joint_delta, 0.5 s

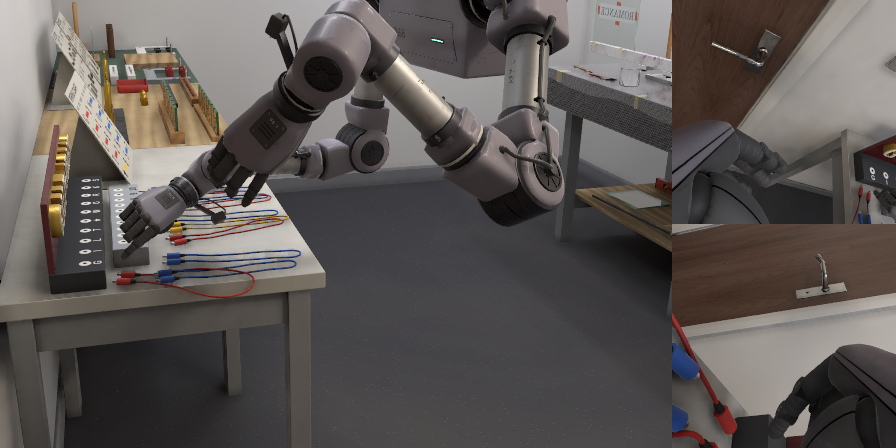R joints -1 3 97 32 -34 -80, 560 -250 59, 68 -25 -69, 55 80 25, 10, tips 15 29 124, 22 64 126, 5 43 75, -11 40 67, -27 38 60. L joints 29 38 112 84 -100 69, 498 250 369, -33 -83 -46, -84 2 55, 96, tips 15 12 123, 26 -105 124, 5 -106 125, -16 -106 122, -40 -102 103. Torso joints 586. Base. Camera 895 1269 648, -43 -84 -34, -89 45 0

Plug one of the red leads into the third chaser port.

R503501465528526468499t500500500i500499500m500500500r500500500l500500499 Lm500500500
